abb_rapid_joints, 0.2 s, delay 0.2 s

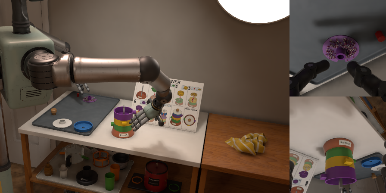R joints 96 30 -125 80 -30 30 -32, 604 -84 168, -4 54 -84, -100 -7 0, 126, tips 0 -75 145, 23 74 147, 0 74 147, -23 74 147. L joints 89 74 -122 70 -37 12 -2, 542 628 106, 35 -4 -94, 9 100 -1, 24, tips 0 23 145, 23 -102 129, 0 -20 146, -23 -102 130. Torso joints 844. Base. Camera -217 -1292 937, 51 76 -39, 84 -53 6
T_ROB_R: MoveAbsJ [95.7,29.8,-125.4,80.5,-30.4,30.1,-32.3], vmax, fine, tool0;
T_ROB_R: g_MoveTo 126.1;
T_ROB_R: Set_thumb [0.0,-75.3,145.1];
T_ROB_R: Set_index [23.0,73.7,146.7];
T_ROB_R: Set_middle [0.0,73.7,146.7];
T_ROB_R: Set_ring [-23.0,73.7,146.7];
T_ROB_L: MoveAbsJ [88.5,73.7,-122.2,70.0,-36.8,12.2,-1.7], vmax, fine, tool0;
T_ROB_L: g_MoveTo 24.5;
T_ROB_L: Set_thumb [0.0,22.5,144.9];
T_ROB_L: Set_index [23.0,-102.2,129.3];
T_ROB_L: Set_middle [0.0,-19.7,146.2];
T_ROB_L: Set_ring [-23.0,-102.1,129.6];
Set_torso [844.2];
Set_base [0.0,0.0,0.0];

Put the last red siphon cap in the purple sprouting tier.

T_ROB_R: MoveAbsJ [95.7,29.8,-125.4,80.4,-30.4,30.1,-32.3], vmax, fine, tool0;
T_ROB_R: Set_index [23.0,73.6,146.8];
T_ROB_R: Set_middle [0.0,73.6,146.8];
T_ROB_R: Set_ring [-23.0,73.6,146.8];
T_ROB_L: MoveAbsJ [79.7,68.7,-120.2,53.2,-33.0,18.0,6.0], vmax, fine, tool0;
T_ROB_L: g_MoveTo 25.0;
T_ROB_L: Set_thumb [0.0,22.3,145.0];
T_ROB_L: Set_index [23.0,-103.6,129.1];
T_ROB_L: Set_middle [0.0,-20.8,146.1];
T_ROB_L: Set_ring [-23.0,-103.1,129.5];
Set_base [0.2,-0.1,0.0];
